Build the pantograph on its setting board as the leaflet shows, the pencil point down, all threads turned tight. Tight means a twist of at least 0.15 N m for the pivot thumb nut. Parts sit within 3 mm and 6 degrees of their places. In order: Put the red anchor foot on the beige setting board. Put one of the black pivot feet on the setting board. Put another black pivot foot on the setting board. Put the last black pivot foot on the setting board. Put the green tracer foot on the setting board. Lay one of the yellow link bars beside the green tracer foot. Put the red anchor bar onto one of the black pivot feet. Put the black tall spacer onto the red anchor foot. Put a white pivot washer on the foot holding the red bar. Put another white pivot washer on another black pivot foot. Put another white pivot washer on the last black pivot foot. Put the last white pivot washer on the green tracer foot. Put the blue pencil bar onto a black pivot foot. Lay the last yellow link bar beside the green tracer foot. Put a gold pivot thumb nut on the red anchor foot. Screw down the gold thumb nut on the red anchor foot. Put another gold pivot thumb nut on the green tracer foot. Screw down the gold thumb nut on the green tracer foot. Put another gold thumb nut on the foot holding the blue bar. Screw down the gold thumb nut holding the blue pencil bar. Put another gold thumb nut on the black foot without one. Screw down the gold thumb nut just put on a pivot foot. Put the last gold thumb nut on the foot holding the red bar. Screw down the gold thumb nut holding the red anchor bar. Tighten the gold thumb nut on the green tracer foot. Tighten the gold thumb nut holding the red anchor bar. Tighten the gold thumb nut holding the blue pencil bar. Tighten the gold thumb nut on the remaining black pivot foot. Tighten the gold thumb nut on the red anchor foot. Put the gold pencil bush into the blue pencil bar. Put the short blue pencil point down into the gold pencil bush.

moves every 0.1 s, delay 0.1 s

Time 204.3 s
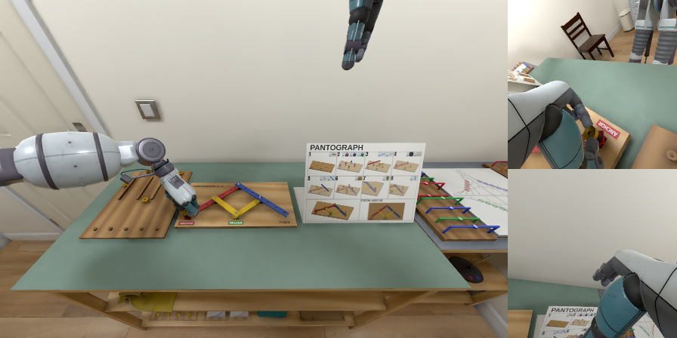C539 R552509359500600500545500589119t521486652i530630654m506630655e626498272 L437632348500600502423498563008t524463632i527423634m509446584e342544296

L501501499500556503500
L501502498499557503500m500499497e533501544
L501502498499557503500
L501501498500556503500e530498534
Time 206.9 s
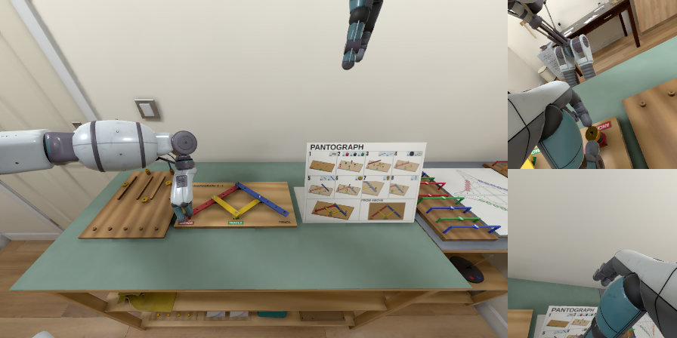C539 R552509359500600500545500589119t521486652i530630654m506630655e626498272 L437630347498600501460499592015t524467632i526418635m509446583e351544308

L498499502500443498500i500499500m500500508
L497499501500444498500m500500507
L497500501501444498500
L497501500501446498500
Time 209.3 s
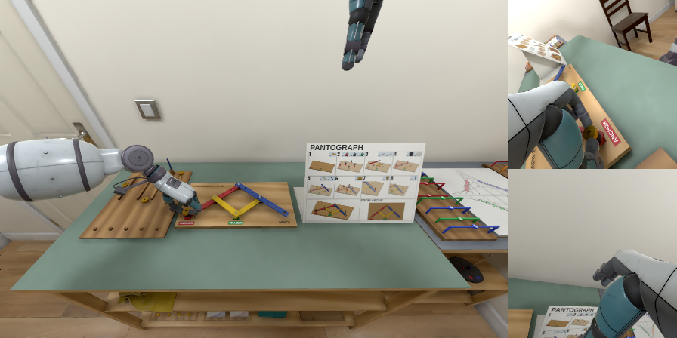C539 R552509359500600500545500589119t521486652i530630654m506630655e626498272 L436632348500600502404499529009t525463632i526422634m509446586e337543285

L502501499499555502500i501504499m500500496e530503553
L502501499500556502500t500496499m500500496
L501501499500556502500t500494499i501506499m500500496e533498548
L501501498500556503500m500499497
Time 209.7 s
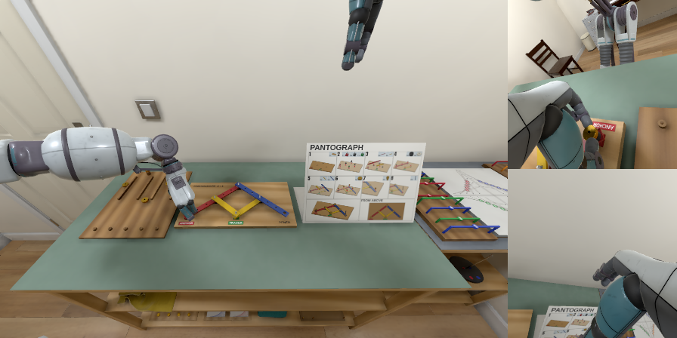C539 R552509359500600500545500589119t521486652i530630654m506630655e626498272 L437632347501600503451498587008t524463632i527423634m509446581e348544304

L500500498500556503500
L500501498500556503500i501506498m500499499
L499501498500556503500e529498530
L499501498500554503500
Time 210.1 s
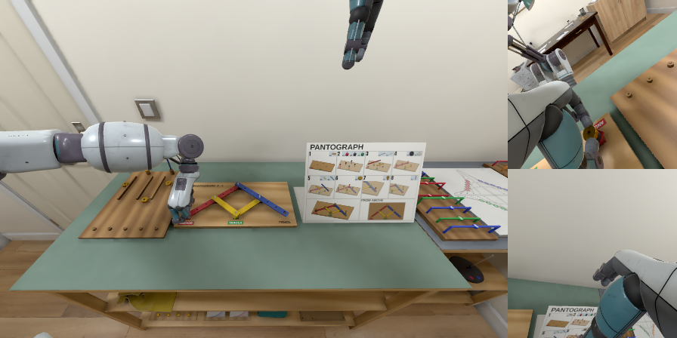C539 R552509359500600500545500589119t521486652i530630654m506630655e626498272 L437632346501600503526497597009t524463633i527423635m509445579e359544317

L499501498501546503500
L499501499501536502500
L499500500501521502500
L500501500
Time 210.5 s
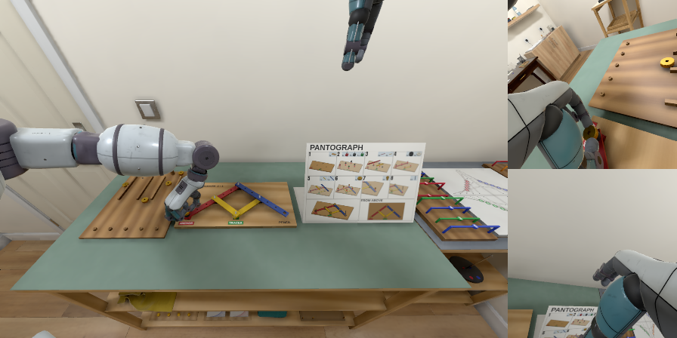C539 R552509359500600500545500589119t521486652i530630654m506630655e626498272 L437632346501600502570498572009t524463633i527423635m509444579e363544321

hold
hold
hold
L500501500500499500500t500497499i500503499
Lt500501500i500501500
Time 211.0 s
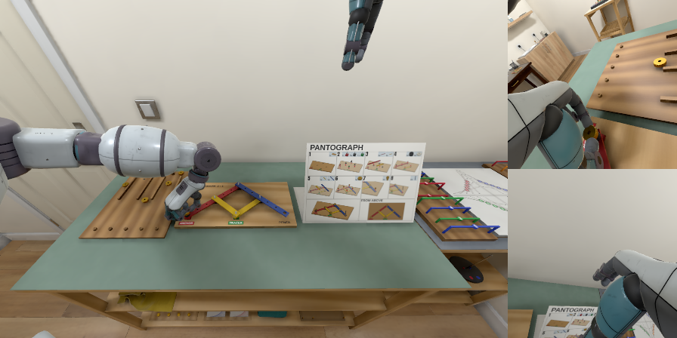C539 R552509359500600500545500589119t521486652i530630654m506630655e626498272 L437632346500600503570498571009t524463633i527423635m509444579e364544322

L500500501500498500500i500499500
L500500501500496500500t500501500e501496501
L501499501500486500500t500501500i500499500
L501498501500474500500t500502500i500499500
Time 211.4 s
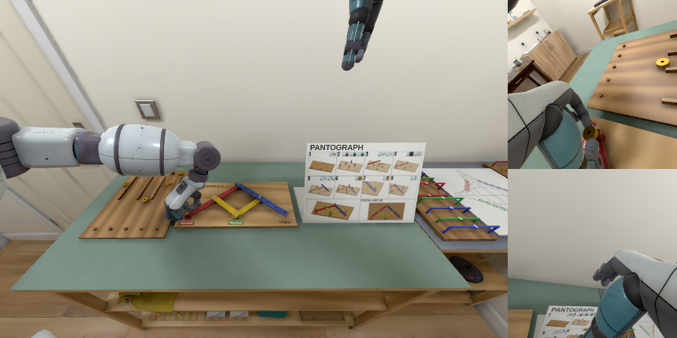C539 R552509359500600500545500589119t521486652i530630654m506630655e626498272 L437632346500600503564498577011t524464633i527422635m509444579e363543321

L501497502500460499500t500504501i499496500
L500497502499451499500t500504500e481500482
L499497502499445499500t500502500
L499497503499444499500t500499500i500498500m500501503
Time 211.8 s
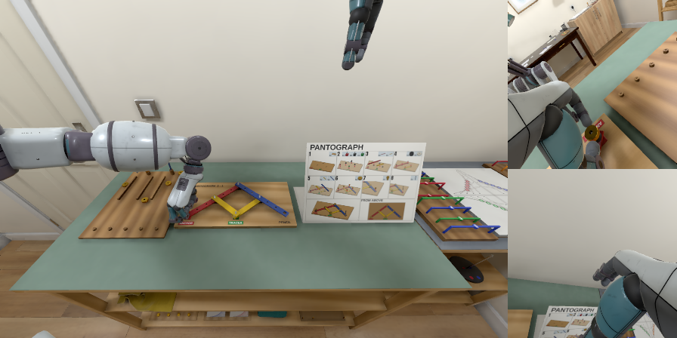C539 R552509359500600500545500589119t521486652i530630654m506630655e626498272 L437630347498600502507498600017t524468633i526418635m509444579e358543316

L499498502499444498500i500499500m500501507e470500465
L499498502500444498500m500502509
L498500502500443498500m500501509
L497500501500443498500m500500507
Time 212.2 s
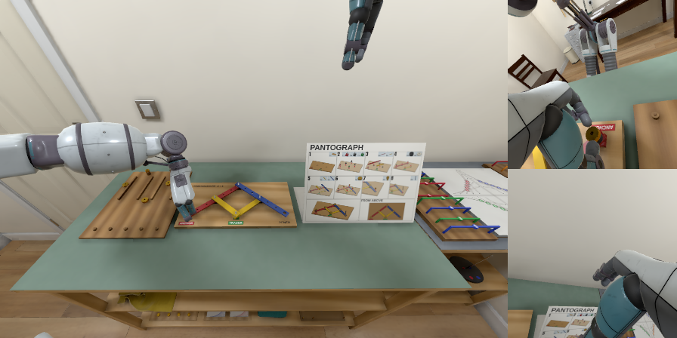C539 R552509359500600500545500589119t521486652i530630654m506630655e626498272 L437630348498600500435499576015t524467633i526417635m509447588e346544301

L497500501501444498500
L497500500501445498500m500499503
L498502500501448498500
L498502500501452498500
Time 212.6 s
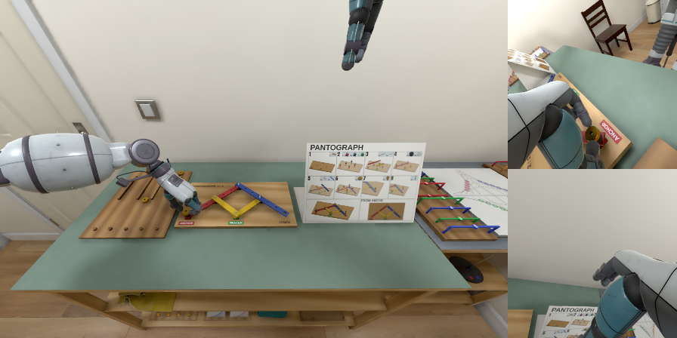C539 R552509359500600500545500589119t521486652i530630654m506630655e626498272 L436630348499600499401499511015t524467633i526417635m509446593e335543282

Re500500500 L498502500502459499500e485499461
L498501499502466499500
L500500499501480499500
L500500499501492499500
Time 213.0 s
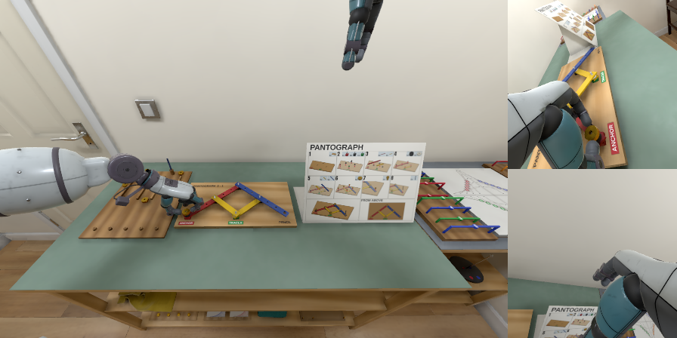C539 R552509359500600500545500589119t521486652i530630654m506630655e626498272 L435631348500600500406500465015t524467633i526417635m509446593e331542270

hold
hold
hold
Lt500497500i500503500
L500501499500501500500t500495500i500505500
